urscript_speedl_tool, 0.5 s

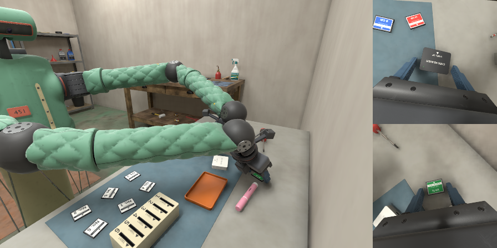R 231 377 486, 49 82 31, 53 0 -85, 56. L 84 374 668, -36 84 41, 75 0 66, 86. Camera 393, -1 38 93, 100 1 0

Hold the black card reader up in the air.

speedl(in_tool([0.002, -0.001, 0.003, 0.01, 0.00, -0.01]), a=5) # right
rq_move(219) # right
speedl(in_tool([0.000, 0.002, 0.002, 0.00, -0.01, 0.00]), a=5) # left
rq_move(149) # left
